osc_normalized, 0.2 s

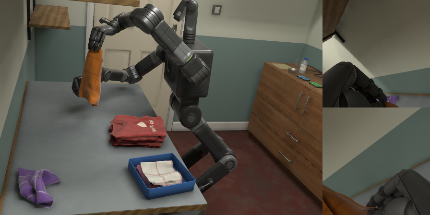R 541 18 142, 13 97 -22, 99 -13 0, 0, tips 15 41 125, 22 51 126, 3 49 126, -12 47 121, -28 49 109. L 491 52 367, 38 38 -84, -59 -60 -54, 0, tips 16 -41 125, 24 -51 126, 4 -51 126, -13 -47 122, -28 -49 109. Base. Camera 586 1617 784, -26 -88 -40, -96 23 13

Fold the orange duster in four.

[0.013, -0.093, 0.040, -0.105, -0.030, 0.022, 1.00, 0.000, 0.000, 0.000, 0.000, 0.000, 0.000, 0.000, 0.000, 0.000, 0.000, 0.000, 0.000, 0.000, 0.000, 0.000, 0.007, 0.011, -0.004, -0.001, 0.030, -0.121, 1.00, 0.000, 0.000, 0.000, 0.000, 0.000, 0.000, 0.000, 0.000, 0.000, 0.000, 0.000, 0.000, 0.000, 0.000, 0.000, 0.000, 0.000, 0.000]
